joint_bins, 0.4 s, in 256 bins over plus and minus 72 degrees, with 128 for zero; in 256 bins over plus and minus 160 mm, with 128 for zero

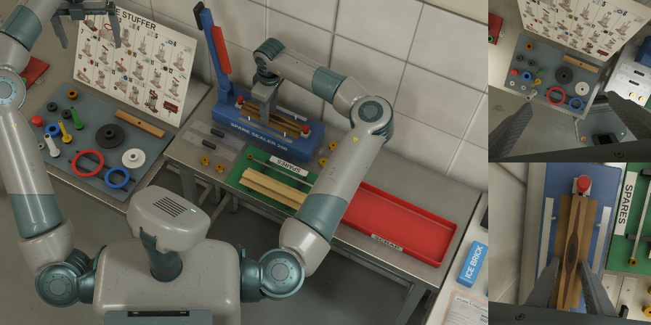R joints 107 37 -106 89 -76 84 -10, 663 -233 894, 0 0 -100, -87 50 0, 36. L joints 135 20 -125 56 -47 102 -153, 681 231 1193, 0 0 -100, 0 -100 0, 128. Torso joints 571. Base. Camera -488 -181 2447, 53 1 -85, 0 -100 -2

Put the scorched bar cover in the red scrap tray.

128 128 128 128 128 128 128 72 128 128 128 128 128 128 128 255 128 128 128 128
